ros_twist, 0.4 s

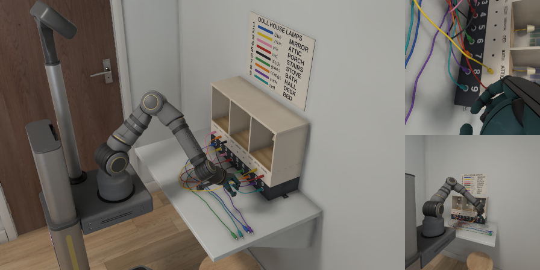R 481 -234 120, 39 -44 -81, 74 67 -1, 9, tips 15 24 90, 15 55 92, 6 37 62. Base. Camera -234 -1272 1189, 40 74 -54, 88 -47 0

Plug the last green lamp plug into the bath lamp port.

twist: {linear: {x: -0.092, y: -0.086, z: -0.038}, angular: {x: 0.08, y: -0.19, z: -0.69}}
gripper: {position: 0.009}
thumb: {thumb_x: 0.000, thumb_y: 0.000, thumb_z: 0.000}
index: {index_x: 0.000, index_y: 0.000, index_z: 0.000}
middle: {middle_x: 0.000, middle_y: 0.000, middle_z: 0.000}
cmd_vel: {linear: {x: 0.000, y: 0.000}, angular: {z: 0.000}}
